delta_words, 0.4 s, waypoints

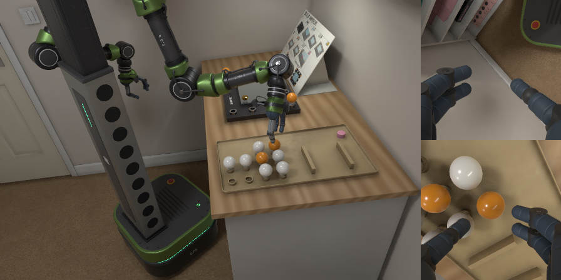R 149 695 910, 2 100 0, 44 -1 90, 48, tips 0 -33 146, 12 32 146, -12 32 147. L -451 752 1447, 30 92 25, -70 39 -60, 46, tips 0 32 145, 12 -31 147, -12 -30 147. Base. Camera 1594, -7 61 79, 99 12 0

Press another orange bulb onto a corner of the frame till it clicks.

R left 2 down 10 away 1 tipleft 1t500500500i500500500m500501500 L right 0 open 1t500501500i500500500m500500500 B500500500
